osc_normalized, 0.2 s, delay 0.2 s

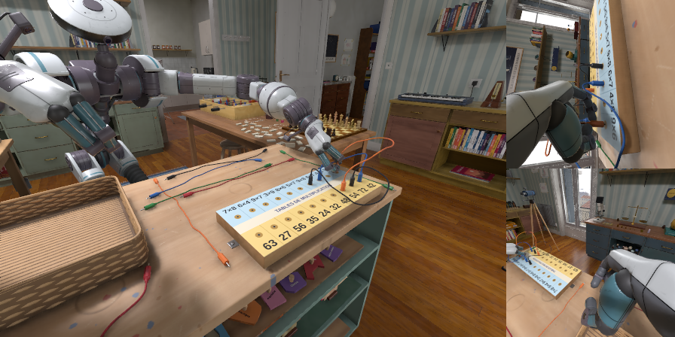R 761 -308 243, 0 48 -88, 100 -1 0, 11, tips 24 36 133, 26 81 135, 8 54 93. L 1029 268 65, 72 26 -64, -42 90 -10, 0, tips 21 -48 131, 37 -68 136, 8 -55 79. Camera 1193 -467 372, -53 74 -41, 82 58 -2

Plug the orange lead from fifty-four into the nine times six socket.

[0.000, -0.001, 0.000, 0.000, 0.000, 0.000, 0.82, 0.000, 0.000, 0.000, 0.000, 0.000, 0.000, 0.000, 0.000, 0.000, 0.000, 0.020, -0.008, 0.000, 0.000, 0.000, 1.00, 0.000, 0.000, 0.000, 0.000, 0.000, 0.000, 0.000, 0.000, 0.000]
